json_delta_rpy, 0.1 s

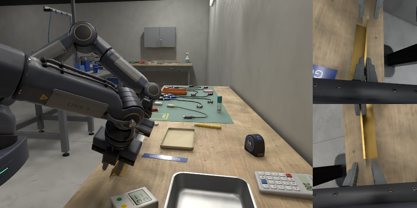R 490 85 36, -31 42 -85, 94 0 -34, 28. L 490 220 31, -26 -64 -72, -94 0 34, 3. Camera 696 -482 343, -14 97 -22, 99 15 0

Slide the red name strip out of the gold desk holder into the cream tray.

{"right": {"position": {"x": -0.4, "y": 0.0, "z": -1.3}}, "left": {"grip": 0.00}}
